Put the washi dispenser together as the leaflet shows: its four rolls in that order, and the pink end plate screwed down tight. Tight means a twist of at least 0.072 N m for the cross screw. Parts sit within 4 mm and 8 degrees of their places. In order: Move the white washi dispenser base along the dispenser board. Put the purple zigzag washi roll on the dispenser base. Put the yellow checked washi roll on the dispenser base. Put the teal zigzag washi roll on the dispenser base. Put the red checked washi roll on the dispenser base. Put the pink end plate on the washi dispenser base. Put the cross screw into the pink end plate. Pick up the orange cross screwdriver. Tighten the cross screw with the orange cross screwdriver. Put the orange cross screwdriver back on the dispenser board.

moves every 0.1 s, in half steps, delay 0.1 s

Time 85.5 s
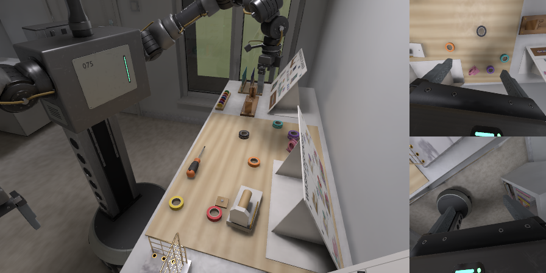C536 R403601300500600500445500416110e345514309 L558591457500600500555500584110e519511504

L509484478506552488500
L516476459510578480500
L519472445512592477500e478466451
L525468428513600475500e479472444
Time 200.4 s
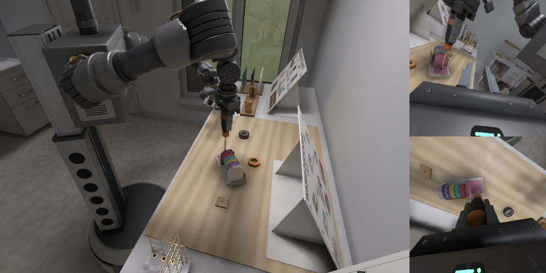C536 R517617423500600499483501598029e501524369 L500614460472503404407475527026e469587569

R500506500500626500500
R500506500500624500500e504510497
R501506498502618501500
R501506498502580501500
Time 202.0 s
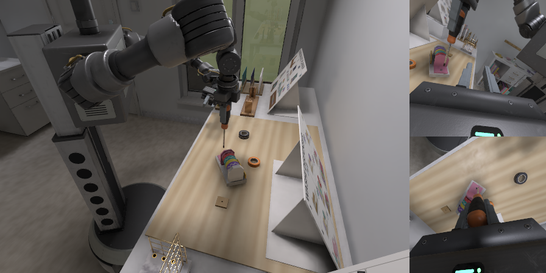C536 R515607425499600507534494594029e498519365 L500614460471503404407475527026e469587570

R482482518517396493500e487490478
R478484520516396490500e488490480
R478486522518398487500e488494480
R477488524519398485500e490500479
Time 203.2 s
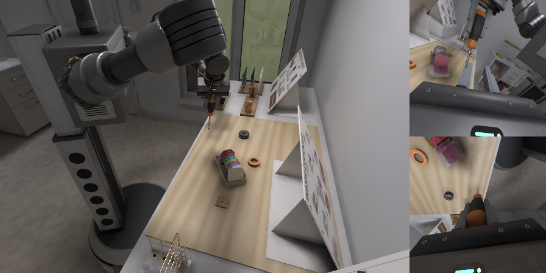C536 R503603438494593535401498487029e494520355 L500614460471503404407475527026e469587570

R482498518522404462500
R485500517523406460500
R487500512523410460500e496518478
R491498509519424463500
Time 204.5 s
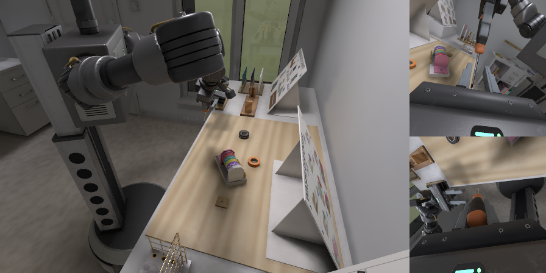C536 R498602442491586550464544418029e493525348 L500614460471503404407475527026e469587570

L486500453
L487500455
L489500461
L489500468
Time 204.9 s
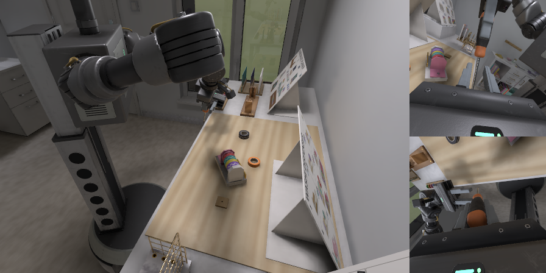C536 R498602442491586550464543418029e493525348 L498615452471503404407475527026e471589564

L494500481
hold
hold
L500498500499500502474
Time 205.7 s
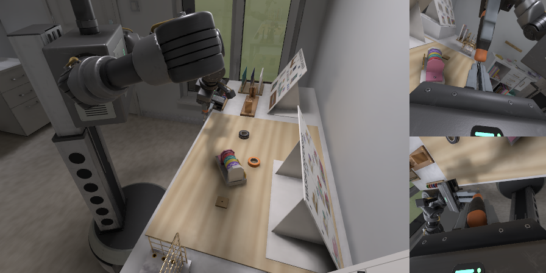C536 R498602442491586550464543418029e493526348 L497614448471502404407474527005e472590563

hold
hold
hold
R500500500501500498523
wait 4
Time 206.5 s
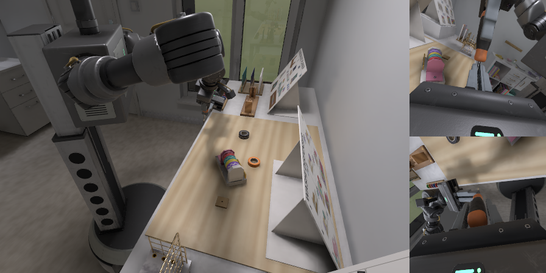C536 R498602442491586550464544418051e493526348 L497615448471502404407474527005e472590563

hold
R499486493
R501464480
R504440466
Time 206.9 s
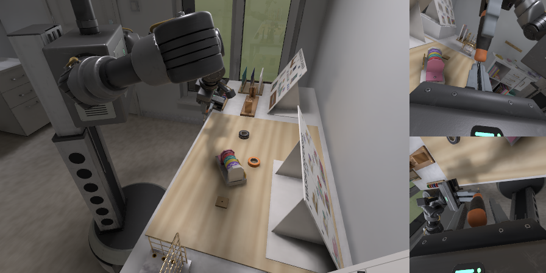C536 R499600441491586550464544418052e491524346 L497615448471502404407474527005e472590563

R506426458
R507424450498504504500e451466459
R509430446496514507500
R510460436495536518500 L496504494510502494500
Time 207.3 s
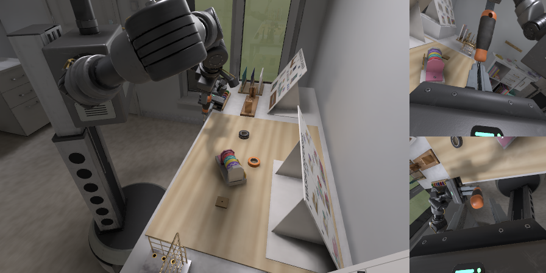C536 R500585431492586550460543419052e482519338 L497614448471502404407474527005e472590563

R511510420493562528500 L493512483526504484500
R512556410491578536500 L489522465544508475500
R511584407491580536500e472554445 L484536452554508469500e550390442
R508596414492576534500e474554453 L480548443557508468500
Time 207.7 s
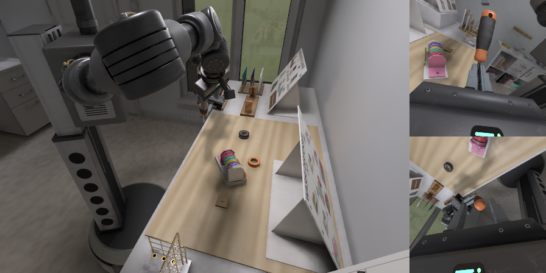C536 R502590418496587548425529441052e477523329 L495618444470524408406480526005e476581560

R506600422490578533500 L479560440559508467500
R505586437490574533500 L478576442559508467500
R504558457493564528500 L482594446560508465500
R501532476495544520500 L486610457557508468500
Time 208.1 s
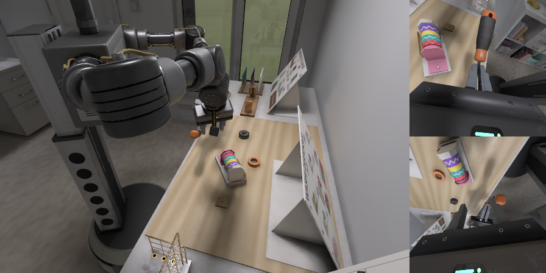C536 R504609403499590544401504490052e472535320 L491634431476568431404492525005e487560534

R500512491495522509500 L492612471550508472500
R500502500 L494600486539506477500
L498576495523504485500
L500550500510500494500
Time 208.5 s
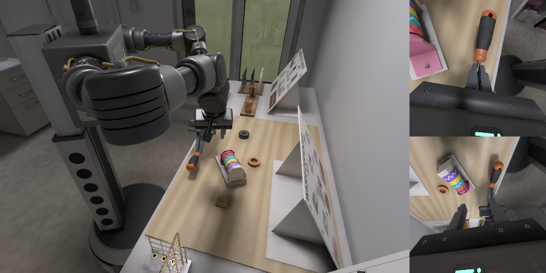C536 R504611401500591542400500500052e472536320 L490652427485587453404499528005e487559514

L499532502
L499516502
L498506499
hold
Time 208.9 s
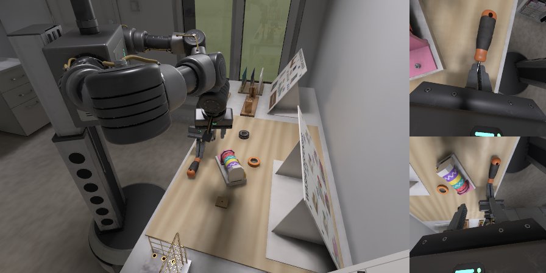C536 R504611402500591542400500500052e472536320 L490657427486588454404500528005e487562510

hold
hold
L498504499501500498521
hold
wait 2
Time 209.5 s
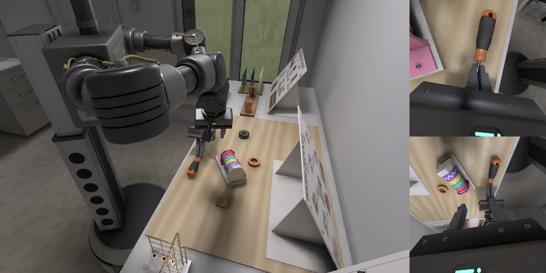C536 R504611402500591542400500500052e472536320 L490657427487588454404501528018e487563510

hold
hold
L501486507
L503462517
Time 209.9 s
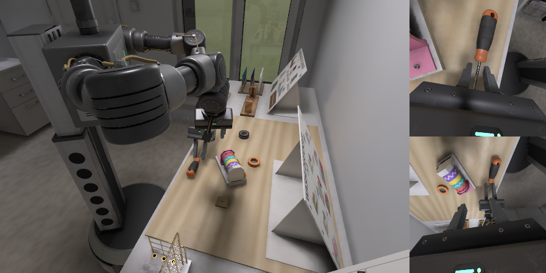C536 R504611401500591542400500500052e472536320 L490657427487588455404500528026e487562510

L500438527500500500524
L492420529e501430538
L477410527e497424537
L466402523e493418537
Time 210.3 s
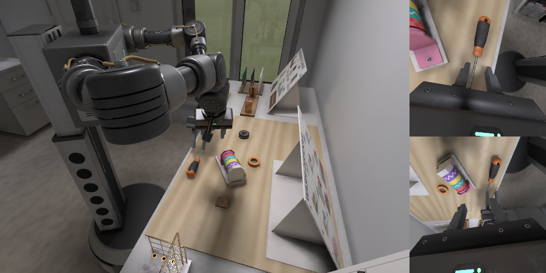C536 R504611401500591542400500500052e472536320 L489645431487588455404501528042e487554516

L456404520
L453404517
L459414515
L467432512
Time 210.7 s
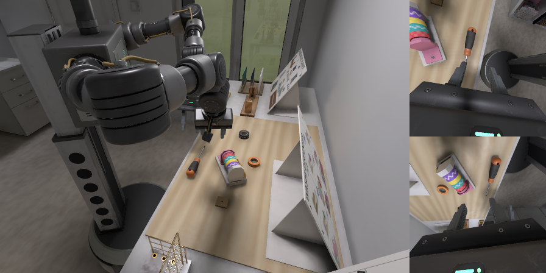C536 R504611401500591542400500500052e472536320 L480624435488588455404501528050e484535524

L479458510
L491480504
hold
hold
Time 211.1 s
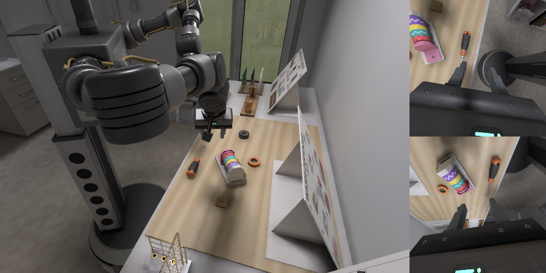C536 R504611401500591542400500500052e472536320 L477619437487588455404501528050e483531526

hold
hold
hold
hold
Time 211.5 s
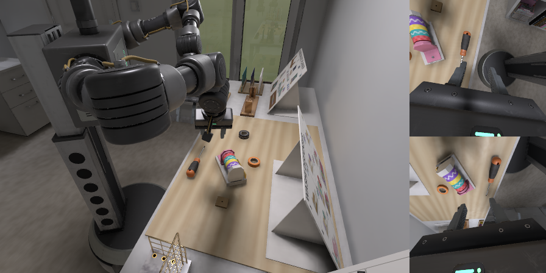C536 R504611401500591542400500500052e472536320 L477619437487588455404500528050e483531525

hold
hold
hold
hold
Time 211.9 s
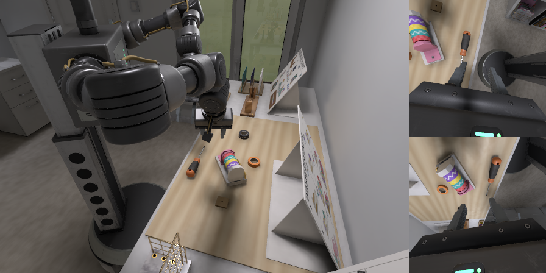C536 R504611401500591542400500500052e472536320 L477619437487588455404500528050e483531525

done
